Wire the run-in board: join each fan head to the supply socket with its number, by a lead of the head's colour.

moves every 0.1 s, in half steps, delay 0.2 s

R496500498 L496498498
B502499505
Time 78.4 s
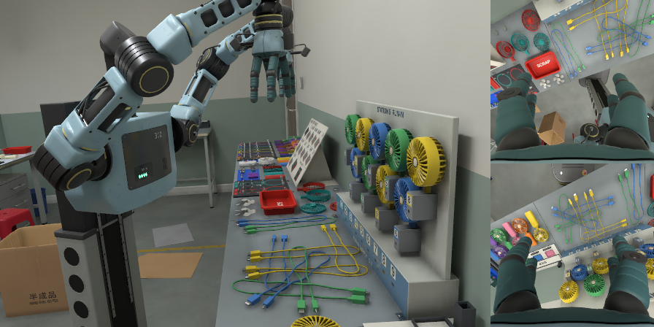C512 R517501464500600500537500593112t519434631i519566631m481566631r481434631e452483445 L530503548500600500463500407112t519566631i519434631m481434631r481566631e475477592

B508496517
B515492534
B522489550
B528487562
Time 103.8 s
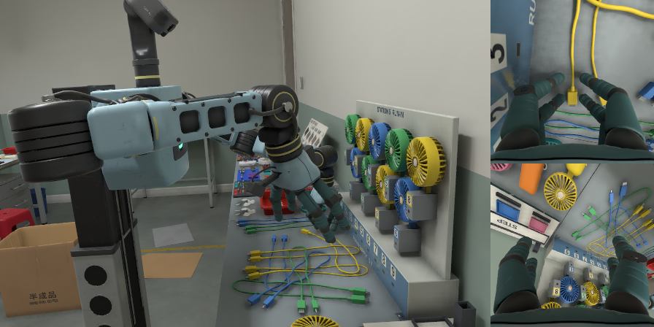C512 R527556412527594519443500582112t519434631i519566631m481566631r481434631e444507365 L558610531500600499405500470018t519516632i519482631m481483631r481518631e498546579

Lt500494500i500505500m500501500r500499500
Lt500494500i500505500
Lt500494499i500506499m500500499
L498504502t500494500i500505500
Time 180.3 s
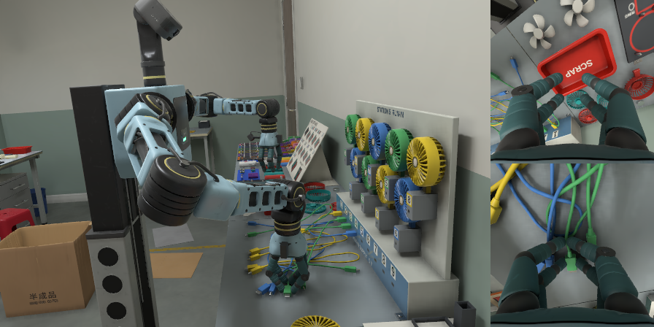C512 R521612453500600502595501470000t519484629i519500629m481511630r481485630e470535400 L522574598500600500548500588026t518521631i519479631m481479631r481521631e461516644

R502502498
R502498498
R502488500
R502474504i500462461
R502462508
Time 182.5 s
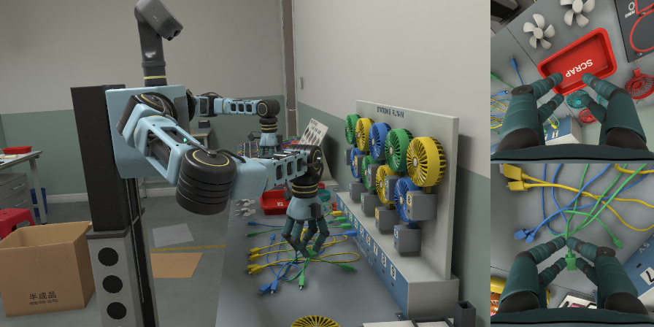C512 R535593465500600500586501551000t519484629i519499629m481511630r481485630e485534408 L522574598500600500548500588026t518521631i519479631m481479631r481521631e461516644

R565520625498398494500
R563534609498424492500
R561544577500452494500
R560548545500474494500e531506572
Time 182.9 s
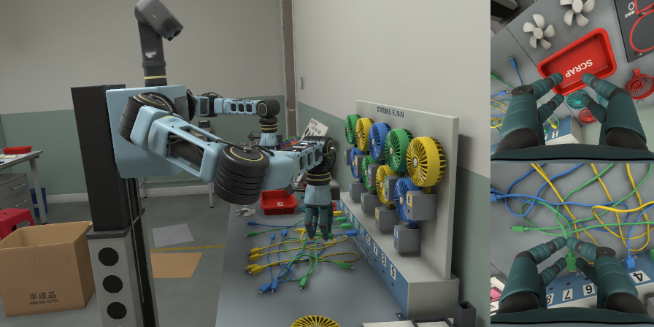C512 R546593484501600499533501594000t519484629i519499629m481511630r481485630e499536424 L522574598500600500548500588026t518521631i519479631m481479631r481521631e461516644

R550542520
R540534506
R524522500
R514512498502500498500
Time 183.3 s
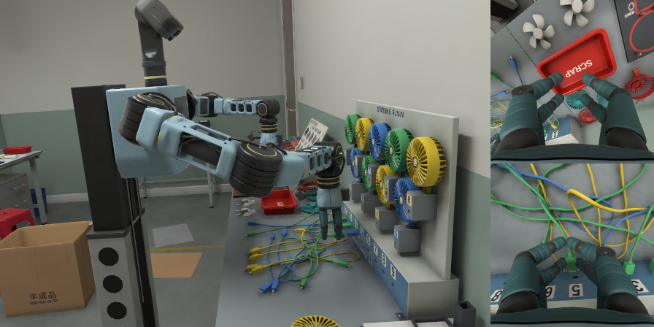C512 R556600494503600498512501599000t519484629i519499629m481511630r481485630e505537437 L522574598500600500548500588026t518521631i519479631m481479631r481521631e460516644

hold
hold
hold
hold
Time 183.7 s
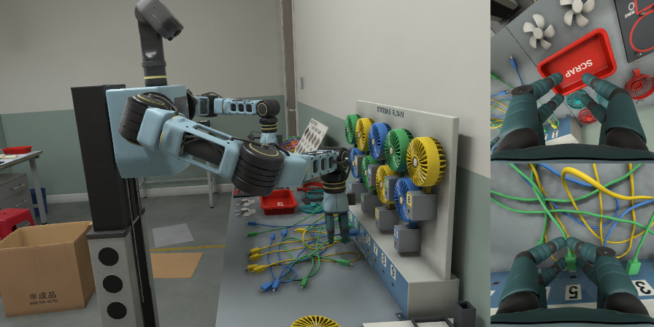C512 R559603495503600499512501599000t519484629i519499628m481511630r481485630e505537439 L522574598500600500548500588026t518521631i519479631m481479631r481521631e460516644

hold
Rt500527484i500464463
R500500498
R504500496
R510500496
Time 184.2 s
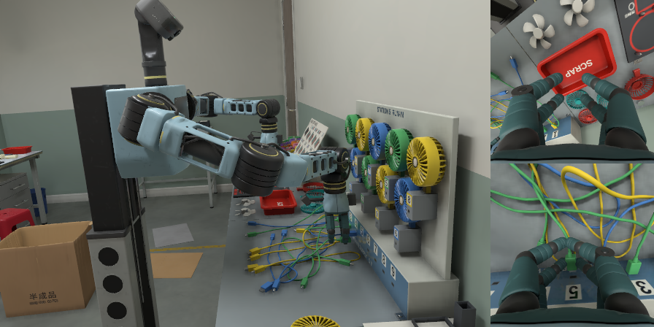C512 R559603495504600499512501599000t519487628i519497628m481511630r481485630e505537439 L522574598500600500548500588026t518521631i519479631m481479631r481521631e460516644

R512500496
R514502496
R516502498
R518504498
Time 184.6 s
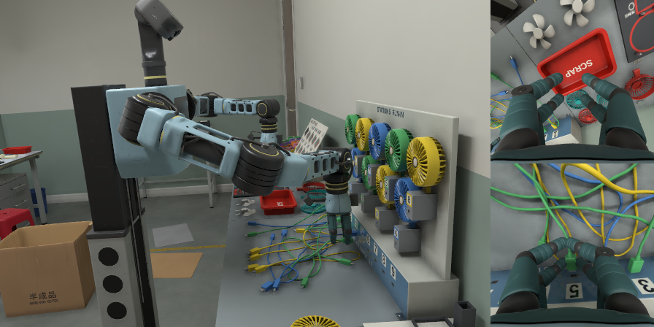C512 R561603494503600499512501599000t519487628i519497628m481511630r481485630e506537440 L522574598500600500548500588026t518521631i519479631m481479631r481521631e460516644

R518506498
R518506498500500498500
R518504498
R516502498
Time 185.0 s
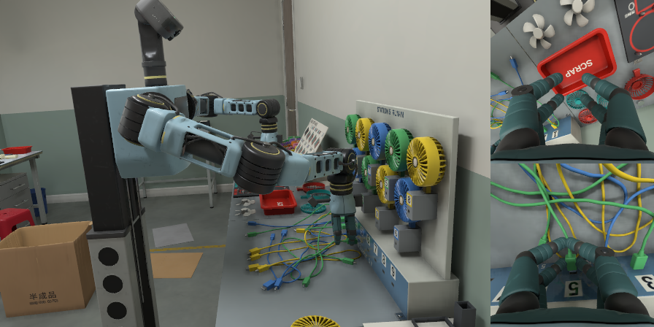C512 R564604494503600499512500599000t519487628i519497628m481511630r481485630e506537442 L522574598500600500548500588026t518521631i519479631m481479631r481521631e460516644

R512500498
hold
hold
hold
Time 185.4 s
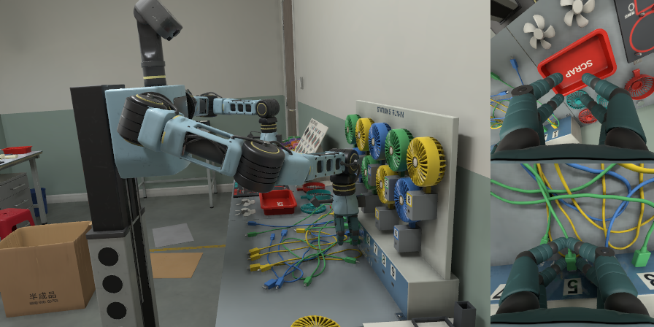C512 R565604494504600499512501599000t519487628i519497628m481511630r481485630e507537444 L521574598500600500548500588026t518521631i519479631m481479631r481521631e460516644

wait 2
R508498498
R512494498
R514494498
R516494498
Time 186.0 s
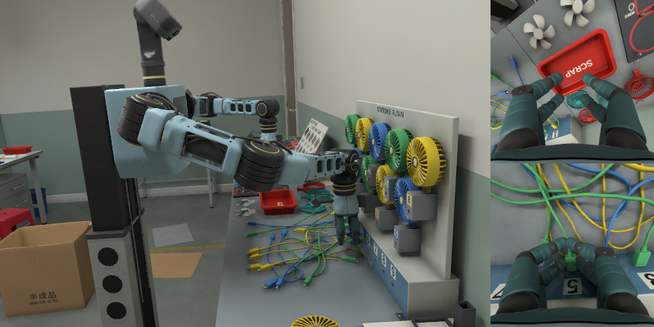C512 R566604494504600499512501599000t519487628i519497628m481511630r481485630e507537445 L522574598500600500548500588026t518521631i519479631m481479631r481521631e461516644

R514498498
R512502498
R510504498
R508506498
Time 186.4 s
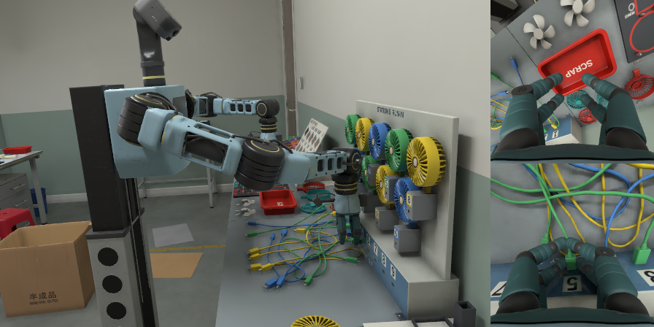C512 R567604494503600499512501599000t519487628i519497628m481511630r481485630e507537446 L522574598500600500548500588026t518521631i519479631m481479631r481521631e461516644

R508506498
R508506498
hold
hold
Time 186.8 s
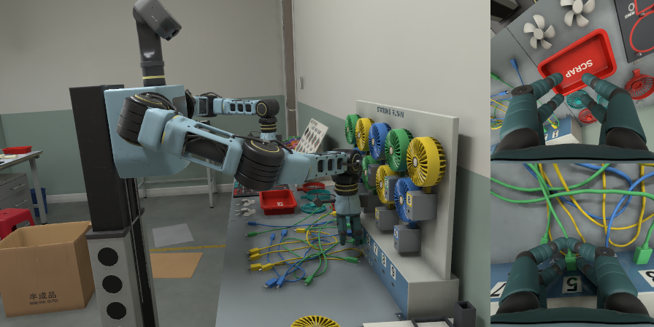C512 R567605494504600499512501599000t519487628i519497628m481511630r481485630e507537446 L521574598500600500548500588026t518521631i519479631m481479631r481521631e461516644

R508500498
R508498498
hold
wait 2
R506502498
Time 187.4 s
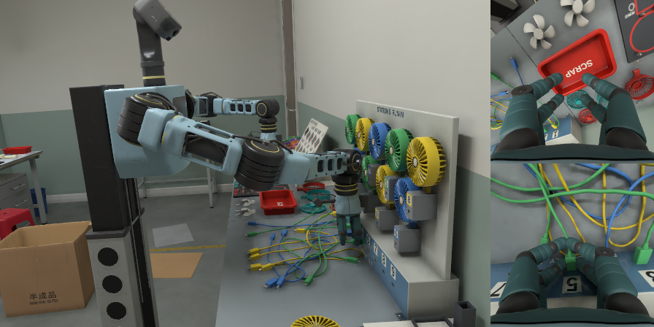C512 R567605494504600499512501599000t519487628i519497628m481511630r481485630e507537446 L521574598500600500548500588026t518521631i519479631m481479631r481521631e461516644

R506504498
R508504498
R510506498
R510504498
R510500498
R510498498
R510496498
R510494498
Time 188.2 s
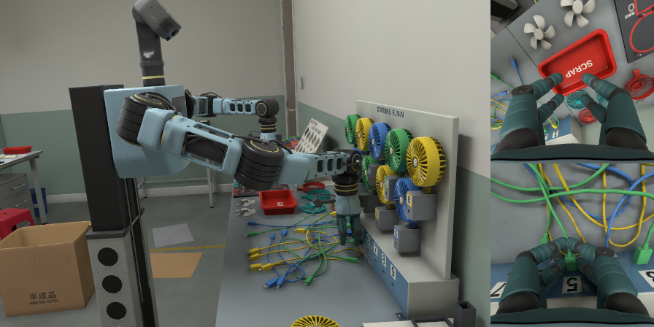C512 R567605494504600499512501599000t519487628i519497628m481511630r481485630e507537447 L521574598500600500548500588026t518521631i519479631m481479631r481521631e461516644

R510492498
R510494498
hold
R510498498
R510500498
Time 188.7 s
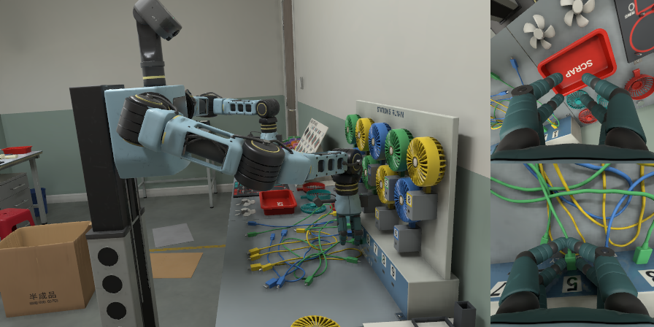C512 R567604494503600499512501599000t519487628i519497628m481511630r481485631e507537446 L521574598500600500548500588026t518521631i519479631m481479631r481521631e461516644

hold
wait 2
R502498498
R494498498
R492498498
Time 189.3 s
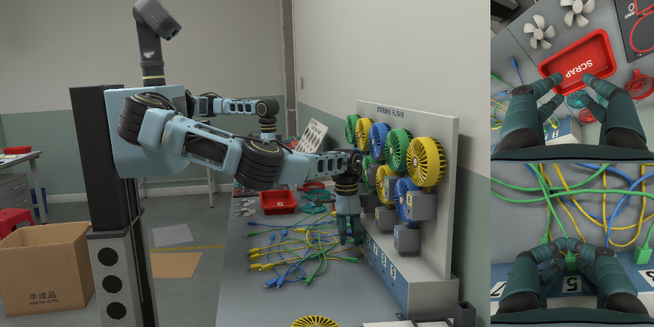C512 R567605494504600499512501599000t519487628i519497628m481511630r481485630e507537447 L521574598500600500548500588026t518521631i519479631m481479631r481521631e461516644

hold
hold
hold
hold
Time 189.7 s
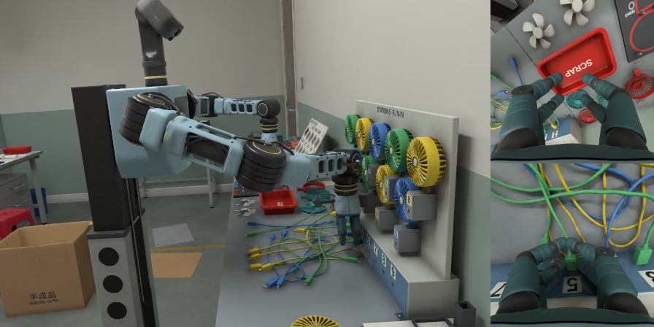C512 R567605494504600499512500599000t519487628i519497628m481511630r481485630e507537445 L522574598500600500548500588026t518521631i519479631m481479631r481521631e461516644

hold
R498498498i500465464m500458464r500545464
R500498498t500520490i500475477m500466476r500537475
Rt500505499i500500496m500488494r500515493
Rt500494503i500521503m500507501r500497500
R500498500t500492503i500524503m500510501r500494500
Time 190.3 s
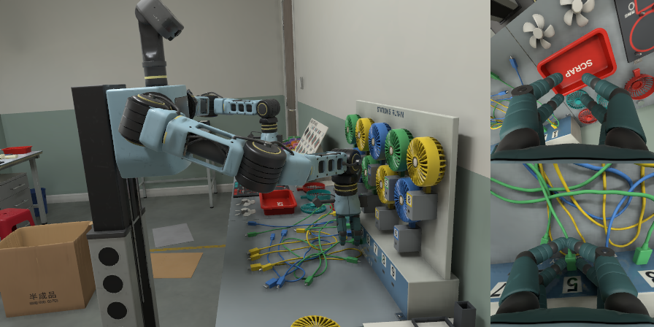C512 R567605494504600499512500599000t519487628i519497628m481511630r481485630e507537445 L522574598500600500548500588026t518521631i519479631m481479631r481521631e460516644

R500498500t500491503i500525504m500510501r500494501
Rt500496501i500513502m500507501r500495501
Ri500503500m500502500r500498500
R496494498i500498500m500499500
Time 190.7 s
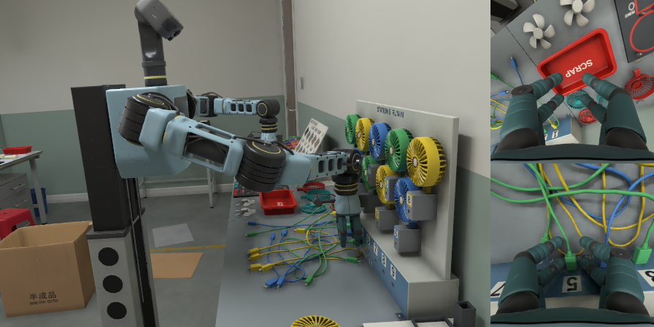C512 R567604494504600499512500599026t519479631i519521631m481521631r481480631e507537445 L522574598500600500548500588026t518521631i519479631m481479631r481521631e460516644

R494490496i500499500m500499500r500501500
R488482496t500504499i500494499m500493498r500507498
R480474494t500504500i500496500m500496500r500504500
R472468486502500502500t500507498i500490497m500490497r500509497
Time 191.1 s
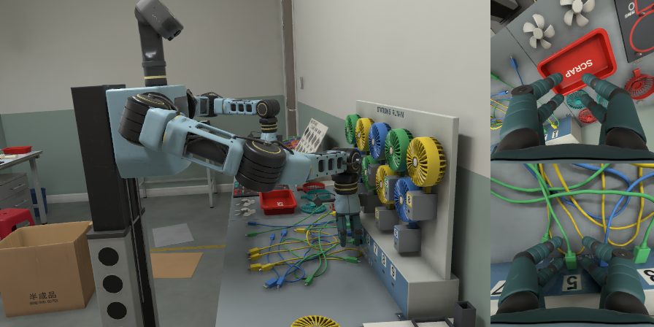C512 R567604494504600499512500599026t519479631i519521631m481521631r481479631e507537445 L522574598500600500548500588026t518521631i519479631m481479631r481521631e460516644

R466468478504500502500t500514494i500478491m500479491r500520491
R464478466510502504500t500502499i500496499m500496499r500503499
R464490456514502506500t500507498i500489496m500489496r500511496
R470504448518504508500t500496503i500504503m500503503r500497503
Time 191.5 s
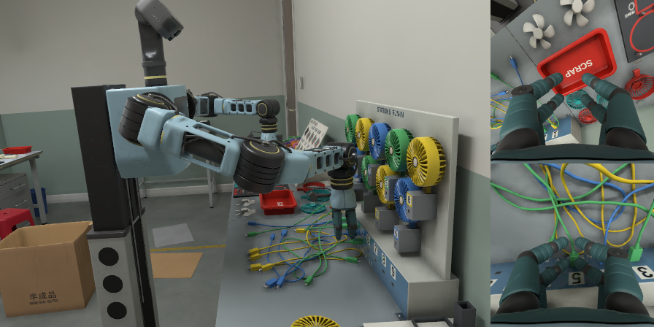C512 R563599492504600500512499599001t519490628i519507627m481507627r481492627e506536440 L522574598500600500548500588026t518521631i519479631m481479631r481521631e460516644

R478510448520504508500t500504499i500493498m500493498r500507498e472504444
R484512456518504508500t500494503i500510505m500509504r500492504
R488510468514504506500i500509504
R492506480r500492503
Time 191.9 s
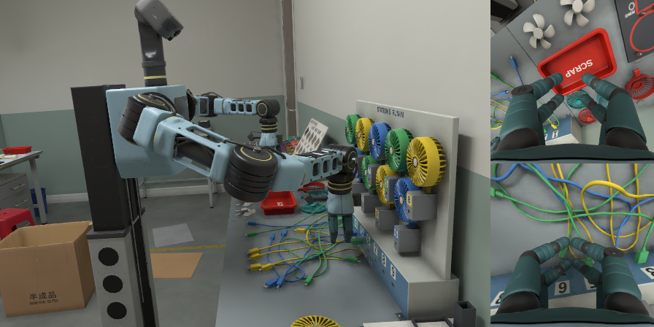C512 R559599485501600509514491599000t519490629i519505627m481506628r481493628e502537430 L522574598500600500548500588026t518521631i519479631m481479631r481521631e460516644

Ri500505501
hold
Rm500501500
hold
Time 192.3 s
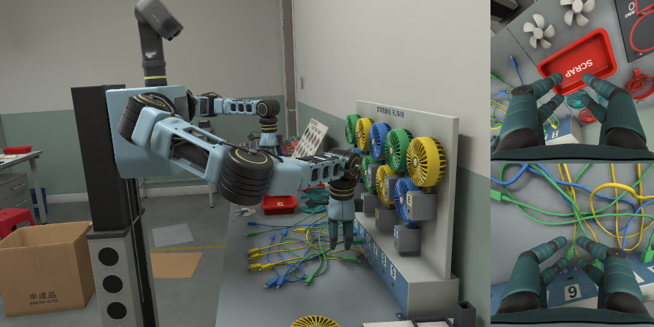C512 R558601482499599514516486598014t519485631i519515631m481515631r481485631e499537426 L522574598500600500548500588026t518521631i519479631m481479631r481521631e460516644

hold
R502518500508500502500
R506536500514500502500
R506548500
R504548500
R502538498
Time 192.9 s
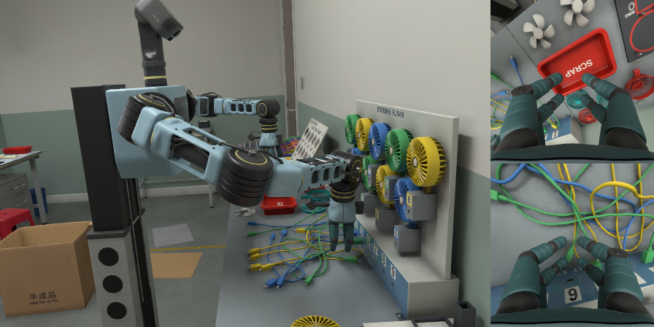C512 R558603482498599517516484597014t519485631i519515631m481515631r481485631e499538427 L522574598500600500548500588026t518521631i519479631m481479631r481521631e460516644

R500528496500502500500
R496516488496510502500
R494508478492520504500
R490502468486534506500
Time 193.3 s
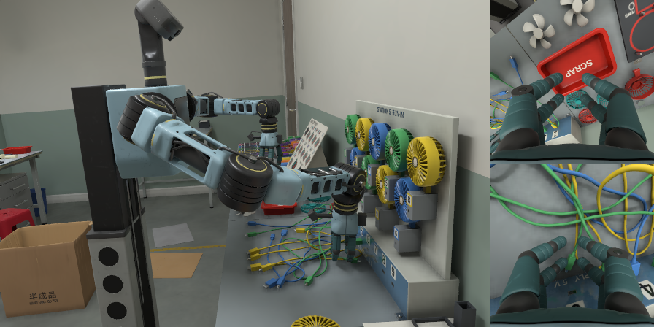C512 R559609482497598520516481597014t519485631i519515631m481515631r481485631e498541428 L522574598500600500548500588026t518521631i519479631m481479631r481521631e460516644

R486502464480546508500
R480502462478552510500
R478500466480552510500
R480498474486544508500
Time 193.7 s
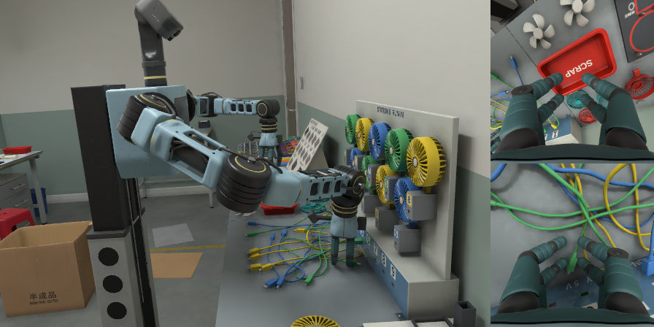C512 R558610478497599514530487594014t519485631i519515631m481516631r481485631e498541427 L522574598500600500548500588026t518521631i519479631m481479631r481521631e460516644

R486496482490534504500
R494486496492530500500
R500474512490532496500t500499500i500501500m500501500r500499500
R504468526488534494500e514488514
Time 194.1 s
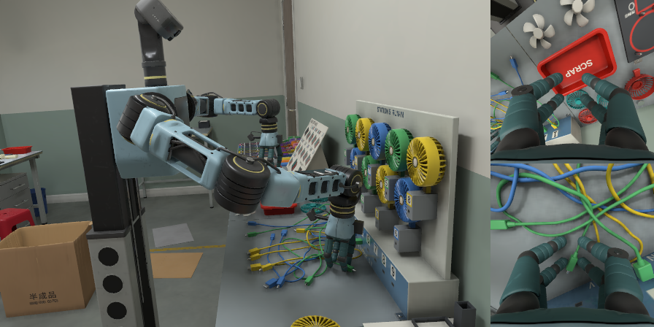C512 R555610474495600506553497584015t519485631i519516631m481516631r481485631e497541426 L522574598500600500548500588026t518521631i519479631m481479631r481521631e460516644

R506466534490534492500e518488518
R504472528492526494500r500499500
R502478516
R498486506498506498500
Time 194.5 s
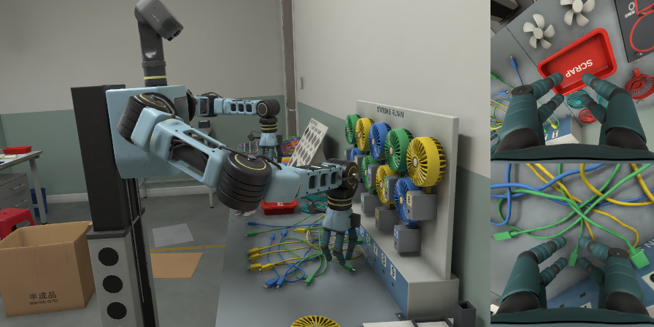C512 R556607477498600502567500574016t519484631i519516631m481517631r481484631e499540427 L522574598500600500548500588026t518521631i519479631m481479631r481521631e460516644

R498492500
hold
hold
hold
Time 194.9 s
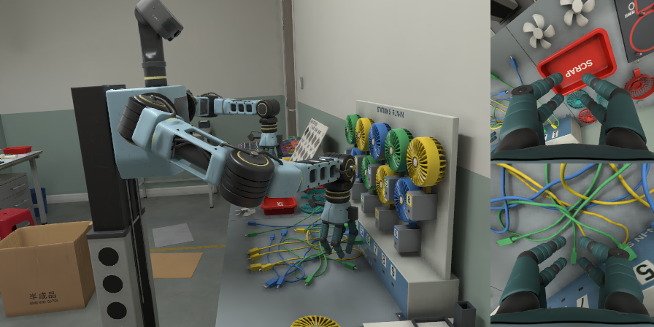C512 R556604479500600500572500569016t519484631i519516631m481517631r481483631e500539428 L522574598500600500548500588026t518521631i519479631m481479631r481521631e460516644

hold
hold
hold
hold
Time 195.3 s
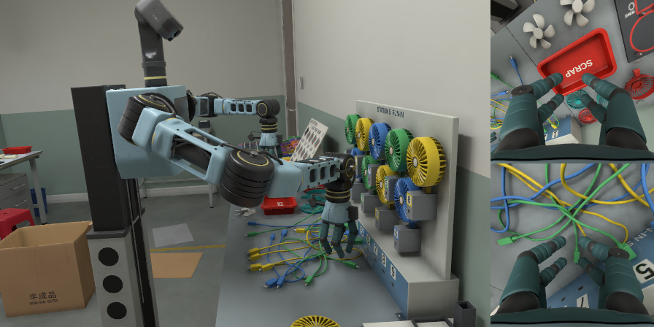C512 R556604479500600500572500569016t519484631i519516631m481517631r481483631e500539428 L522574598500600500548500588026t518521631i519479631m481479631r481521631e460516644

hold
hold
hold
hold
